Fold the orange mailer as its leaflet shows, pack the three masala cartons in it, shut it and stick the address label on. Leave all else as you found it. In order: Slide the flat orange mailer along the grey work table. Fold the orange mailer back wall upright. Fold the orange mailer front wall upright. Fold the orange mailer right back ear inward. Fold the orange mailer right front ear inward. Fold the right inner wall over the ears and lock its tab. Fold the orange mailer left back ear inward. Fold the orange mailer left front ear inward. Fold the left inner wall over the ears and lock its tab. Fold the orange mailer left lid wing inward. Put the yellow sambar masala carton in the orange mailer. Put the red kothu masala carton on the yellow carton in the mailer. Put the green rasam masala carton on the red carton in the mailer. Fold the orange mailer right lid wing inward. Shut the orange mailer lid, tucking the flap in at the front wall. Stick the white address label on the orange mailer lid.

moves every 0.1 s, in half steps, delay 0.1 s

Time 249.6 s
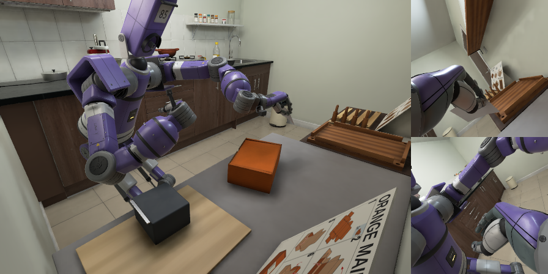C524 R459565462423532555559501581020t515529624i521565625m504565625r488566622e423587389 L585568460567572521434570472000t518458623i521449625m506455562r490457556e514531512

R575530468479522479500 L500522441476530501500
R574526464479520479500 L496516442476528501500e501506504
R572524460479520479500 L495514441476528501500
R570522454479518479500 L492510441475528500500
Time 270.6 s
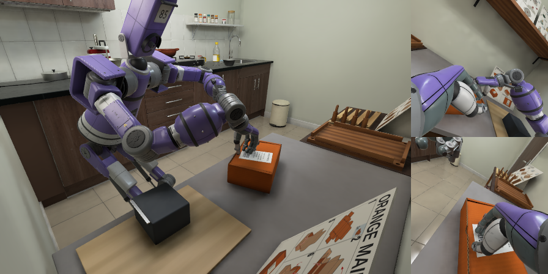C524 R533590426493600507578501563021t515529624i521565625m504566627r488565622e452568393 L517566464457526413412512547012t515472625i515434625m507456574r490460567e495548587

R499444499t500497500i500502500m500502499r500502500e509468492 Lt500518500i500482500
R483442486500508500500t500492500i499508500m500507499r500508500 Lt500514500i500486500
R465438473500514500500t500498500i499502500m500501499r500502500
R454436467500516500500t500494500i500505500m500505500r500505500
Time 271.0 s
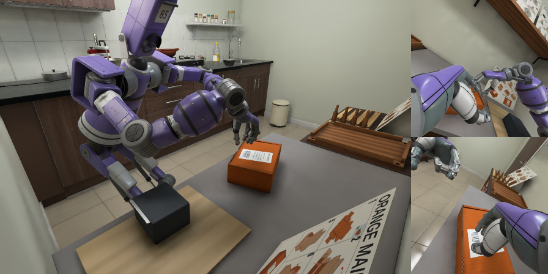C524 R529577423494600507581501559031t515524624i521570626m504570626r488571622e451562389 L517566464457526413412512547040t515490625i515415625m506456574r490460567e495548587

R449438471500514500500t500491500i500508500m500508500r500508500
R449442474499512501500t500485500i500514500m500514500r500512500
R454448476499510501500t500483500i500517500m500516500r500513500
R472466486t500482500i500518500m500518500r500516500
